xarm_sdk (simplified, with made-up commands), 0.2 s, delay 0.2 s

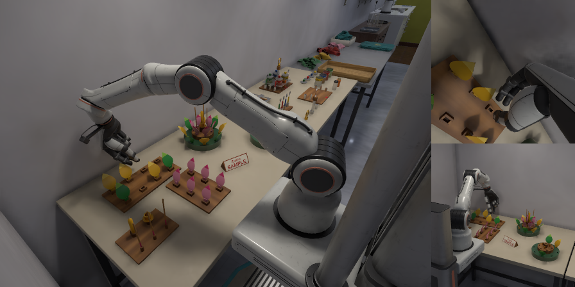R 726 140 80, -44 -42 -79, 85 9 -52, 21, tips 21 46 177, 33 87 178, 9 88 178, -14 57 93, -30 56 85. Base. Camera -41 508 698, 53 -62 -57, -76 -65 -1
arm.set_servo_cartesian([726.4, 139.8, 80.4, -147.0, 18.7, 107.7])
arm.set_gripper_position(129)
arm.move_thumb(21.1, 45.5, 176.8)
arm.move_index(33.3, 87.5, 177.8)
arm.move_middle(8.9, 87.6, 178.2)
arm.move_ring(-14.1, 57.3, 93.5)
arm.move_little(-30.1, 55.6, 84.6)
base.move(0.0, 0.0, 0.0)

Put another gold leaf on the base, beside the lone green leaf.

arm.set_servo_cartesian([726.1, 139.1, 72.5, -147.5, 18.6, 107.6])
arm.set_gripper_position(128)
arm.move_thumb(21.3, 45.5, 176.8)
arm.move_index(33.3, 87.0, 178.6)
arm.move_little(-30.4, 55.8, 84.2)
